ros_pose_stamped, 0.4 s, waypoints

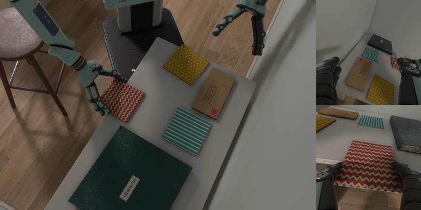R 547 -316 7, 55 53 -64, 74 -67 7, 140, tips 0 -81 178, 15 76 181, -15 88 177. L 570 167 241, 68 -57 -46, -45 -82 34, 152, tips 0 92 177, 15 -91 178, -15 -91 178. Camera 1110 -372 1150, -37 17 -91, 30 95 6
right_pose: {position: {x: 0.5468, y: -0.3165, z: 0.0068}, orientation: {x: -0.823, y: -0.379, z: -0.399, w: 0.140}}
right_gripper: {position: 0.1400}
right_thumb: {thumb_x: 0.0000, thumb_y: -0.0806, thumb_z: 0.1782}
right_index: {index_x: 0.0152, index_y: 0.0756, index_z: 0.1810}
right_middle: {middle_x: -0.0152, middle_y: 0.0881, middle_z: 0.1772}
left_pose: {position: {x: 0.5701, y: 0.1668, z: 0.2406}, orientation: {x: 0.846, y: -0.126, z: 0.443, w: 0.269}}
left_gripper: {position: 0.1523}
left_thumb: {thumb_x: 0.0000, thumb_y: 0.0921, thumb_z: 0.1765}
left_index: {index_x: 0.0152, index_y: -0.0906, index_z: 0.1780}
left_middle: {middle_x: -0.0152, middle_y: -0.0906, middle_z: 0.1780}

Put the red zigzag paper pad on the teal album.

right_pose: {position: {x: 0.5660, y: -0.3102, z: 0.0521}, orientation: {x: -0.825, y: -0.376, z: -0.399, w: 0.139}}
right_gripper: {position: 0.1250}
right_thumb: {thumb_x: 0.0000, thumb_y: -0.0603, thumb_z: 0.1821}
right_index: {index_x: 0.0152, index_y: 0.0679, index_z: 0.1824}
right_middle: {middle_x: -0.0152, middle_y: 0.0626, middle_z: 0.1832}
left_pose: {position: {x: 0.5702, y: 0.1666, z: 0.2407}, orientation: {x: 0.846, y: -0.126, z: 0.444, w: 0.269}}
